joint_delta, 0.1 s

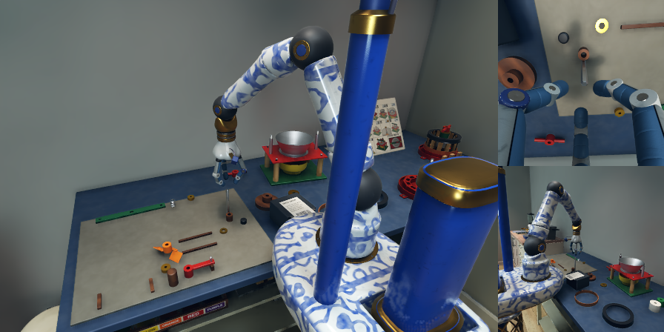R joints -23 22 6 109 -3 49 -26, 437 199 162, 0 0 -100, 55 83 0, 34, tips 0 -25 146, 21 13 146, -22 13 147. Torso joints 590. Base. Camera -413 479 686, 82 -34 -47, -39 -92 0

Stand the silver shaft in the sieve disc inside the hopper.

R497504502500502494503499i500500500m499500499 B500500500
